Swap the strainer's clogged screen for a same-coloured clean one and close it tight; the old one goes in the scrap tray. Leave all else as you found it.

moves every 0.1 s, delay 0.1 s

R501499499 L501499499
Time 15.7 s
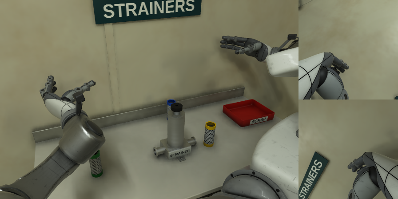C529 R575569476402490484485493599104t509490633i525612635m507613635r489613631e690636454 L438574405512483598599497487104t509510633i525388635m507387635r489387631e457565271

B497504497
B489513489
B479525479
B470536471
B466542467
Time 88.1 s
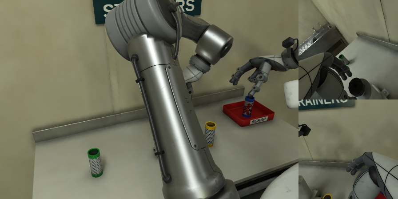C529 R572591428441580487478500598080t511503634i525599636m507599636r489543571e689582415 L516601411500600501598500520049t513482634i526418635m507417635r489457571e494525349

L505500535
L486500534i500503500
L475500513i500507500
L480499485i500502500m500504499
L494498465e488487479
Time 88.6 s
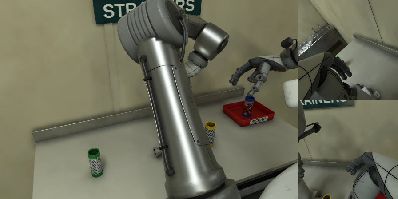C529 R572592429441580487478500598080t511503634i525599636m507599636r489543571e689582415 L515602422500600500598500521048t513481634i526417635m507417636r489457571e498529355

L512498467e501488485
L525499482
L521500508i500499500
L504500535
L486500535
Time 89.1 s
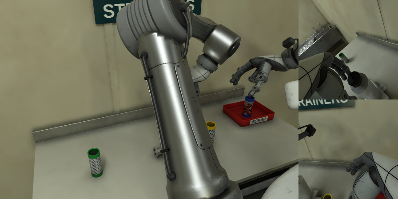C529 R573591428441580487478500598080t511503634i525599636m507599636r489543571e689582415 L520601414500600500598500521050t513481634i525412636m506418635r489457571e498525351

L475500514i500507500
L480500486i500502500
L494499465e488487479
L512498467e501487485
L525498482
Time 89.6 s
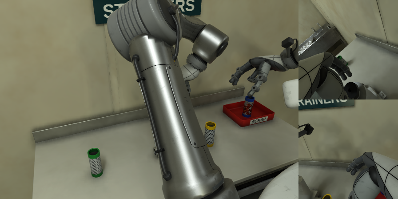C529 R573591429441580487478500598080t511503634i525599636m507599636r489543571e689582415 L514602414500600501598500521052t513486634i526418636m506417635r489457571e494526351

L520499501
L499500515
L486500516
L489500508
hold
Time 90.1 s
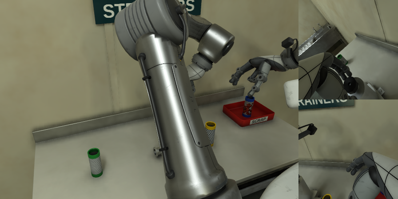C529 R572591429442580487478500598080t511503634i525599636m507599636r489543571e689582415 L517602417500600500598500521047t513481634i526417636m506418635r489457571e497526352

hold
hold
hold
hold
L498500498
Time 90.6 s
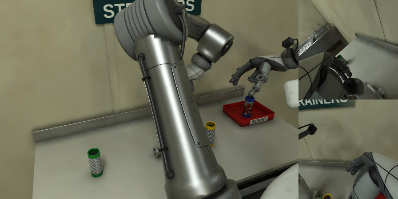C529 R573591429441580487478500598080t511503634i525599636m507599636r489543571e689582415 L517602417500600500598500520047t513481634i526418636m506418635r489457571e497526352

hold
L499499498
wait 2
Li500501500
Lt501496500i500505500m500504500
Lt501495500i500505500
Lt501495500i500505500m500504500
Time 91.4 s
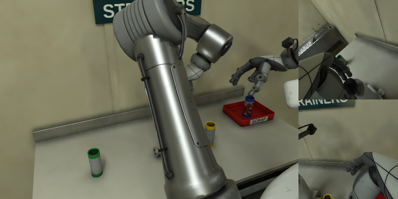C529 R572591429441580487478500598080t511503634i525599636m507599636r489543571e689582415 L516602416500600500598500520045t514480634i526419636m506419635r489457571e497526352

Lt501496500i500505500m500504500
Lt500501500i500505500m500504500
Li500506500m500504500
Li500501500m500504501
Lm500505500
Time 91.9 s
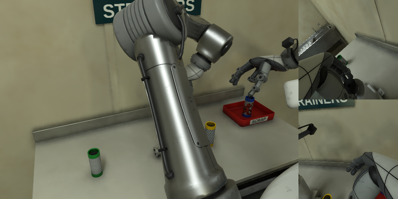C529 R573591429441580487478500598080t511503634i525599636m507599636r489543571e689582415 L516602416500600500598500520036t514478634i526426636m506425635r489457571e497526352

Lt501488498i499507498m500503498r500500499
Lt502476494i498513496m500509495r500500497
Lt503471492i498516496m500512495r500500497
Lt502473493i498515496r500500497
L499499498500507500500t502474493r500500497
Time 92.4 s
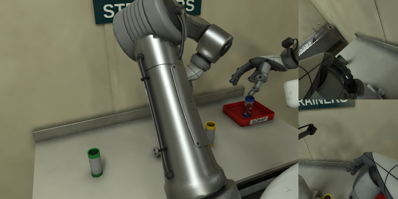C529 R572591429441580487478500598080t511503634i525599636m507599636r489543571e689582415 L516602416500600500598500520032t514476634i526428635m507427635r489457569e497526352

L499499498500516500500t502474493r500500497
L499499499500527500500t502472492i498516495m499512496r500500497e489495487
L500499499500536500500t503469490i498518494m500513495r500499497
L500499499501542500500t503465488i498520494m500513495r500499497
L500499499501545500500t503463486i497522492m500514494e467500476
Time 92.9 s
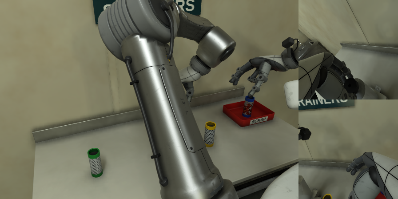C529 R573591429441580487478500598080t511503634i525599636m507599636r489543571e689582415 L516602416500600500599500486031t514475634i526427636m506429634r489456564e491524347

L500499500501544500500t503464486r500499498
L500499499500542500500t503464487
L500499499500536499500t503464487i497523492r500498499e467511481
L500499499500528499500t503464487
L501499499501517500500t502464487
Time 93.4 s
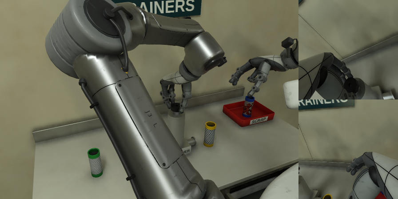C529 R572591429441580487478500598080t511503634i525599636m507599636r489543571e689582415 L516602416500600500560500420030t515474634i525427636m505430634r489454561e473526336

Lt502465487m501511495
L503498500t502465487i498524492
Lt502465487
Lt502465487m501510496
L503498500500507499500t502465487
L503498500500516499500t501465487m501509496
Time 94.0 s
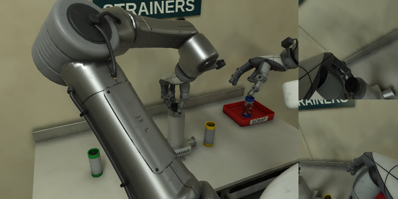C529 R572591429442580487478500598080t511503634i525599636m507599636r489543571e689582415 L515602416500600501552501414028t515474634i527427636m505432634r489454561e469528334

L503499500500524499500t501465487
L504499500500528500500t501465487
L504498500500525500500t501465487i496525491
L505498499500519499500t501466487
L505498499500512499500t501466487
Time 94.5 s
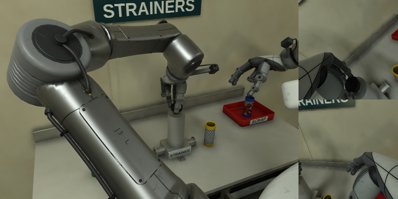C529 R572591429442580487478500598080t511503634i525599636m507599636r489543571e689582415 L515602416499600501517501402028t515473633i527426636m506433634r489454561e458535331

L506498499t501466488m501507497
Lt501467488i496526491
Lt500467488m500505498
Lt503470490i497520494m500508495
Lt501486497i498509498m500504498
L508497499t500501500i501500500m501500500
L507496499i501500500m500499500
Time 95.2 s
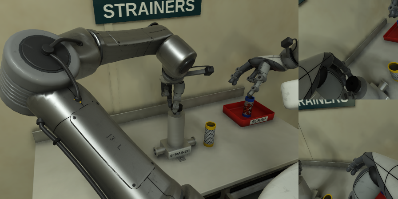C529 R572591429442580487478500598080t511503634i525599636m507599636r489543571e689582415 L514602416500600501508501400027t515473633i526425636m506434634r489454561e455538330

L507495499i501500500e503497502
L506485499t500500499m501499500e504495499
L505472498t500501499i499499499m501499499e504494496
L495466492501495497500t499504500i499496500m501496499r500501502e498495485
L482466485504489494500t499507501i499493500m500489501r500502505e492496472
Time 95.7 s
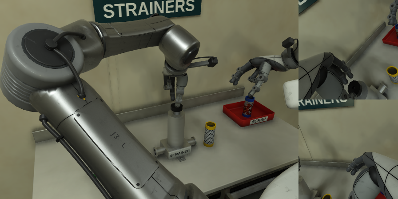C529 R573591429441580487478500598080t511503634i525599636m507599636r489543571e689582415 L517594416500600501507501400032t514475633i527423636m506431634r489454561e456536328

R498499498500500500500 L471474478507483490500t499508501i499492500m500486501r500501506e486500460
L465485473509479488500t499509500i499491499m500487500r500501506e483505454
L463492471510477487500t498510500i500491499m500488500r500501505e483509452
L464494471510476487500t498510500i500490499m500489500r500501504e486510453
L466495472509476488500t498510500i500490500m500489500e489511455
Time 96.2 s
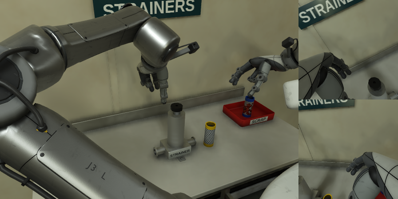C529 R572591429441580487478500598080t511503634i525599636m507599636r489543571e689582415 L500584405518597518542509410063t512489634i526409635m506410635r489456570e448537307

L466495472509476488500t499506500i500494500e490513456
L465496472510477488500e491516458
L465496471510477488500e493517459
L466496471509477487500
L467496472509477488500
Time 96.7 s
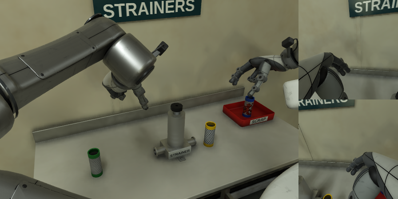C529 R572591429441580487478500598080t511503634i525599636m507599636r489543571e689581415 L481582393527586544577508437079t511497634i526402635m506401635r489456571e441545283

L472496476508480490500
L478497481506485493500
L487498489503491496500
L495499496501496498500
hold
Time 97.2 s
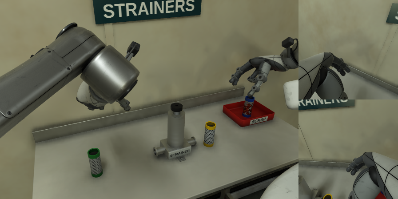C529 R572591428441580487478500598080t511503634i525599636m507599636r489543571e689582415 L469580385525576560592500461079t511497634i526402635m506401635r489456571e439553269

hold
hold
hold
L501499499
L502498499
hold
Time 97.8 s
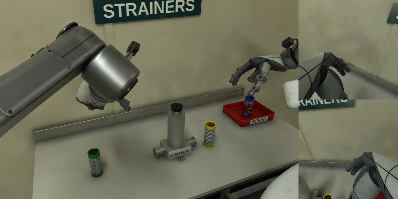C529 R572591429441580487478500598080t511503634i525599636m507599636r489543571e689582415 L469580385525576560592500461079t511497634i526402635m506401635r489456571e439553269

hold
hold
hold
hold
hold
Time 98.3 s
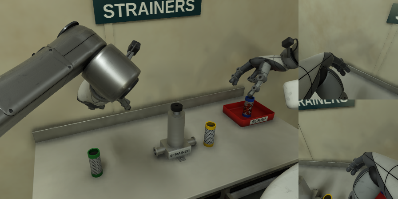C529 R572591429441580487478500598080t511503634i525599636m507599636r489543571e689582415 L470580385525576560592500461079t511497634i526402635m506401635r489456571e439553270

hold
hold
hold
hold
hold
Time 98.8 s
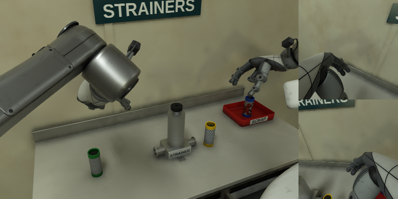C529 R572591429441580487478500598080t511503634i525599636m507599636r489543571e689582415 L470580385525576560592500461079t511497634i526402635m506401635r489456571e439553270

done
